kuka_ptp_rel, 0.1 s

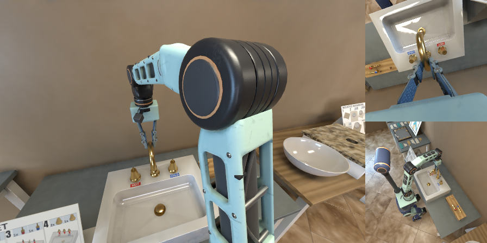R joints -4 13 13 91 -3 76 -162, 478 121 392, 1 1 -100, 1 100 1, 21. Torso joints 321. Base. Camera 7 110 762, 83 -24 -51, -28 -96 0

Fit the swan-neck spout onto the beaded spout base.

GRIP(0.5)
